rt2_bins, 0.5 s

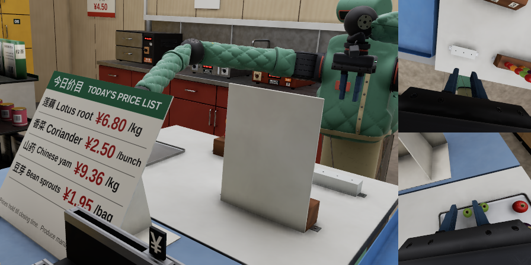R 1039 -611 64, 70 -12 -71, -17 -99 0, 36. L 745 58 289, 0 0 -100, -16 -99 0, 28. Base. Camera 1923 207 476, -84 -46 -28, -49 87 5

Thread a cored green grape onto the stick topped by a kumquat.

0 127 128 97 128 128 128 172 128 128 128 128 128 128 191 128 128 128
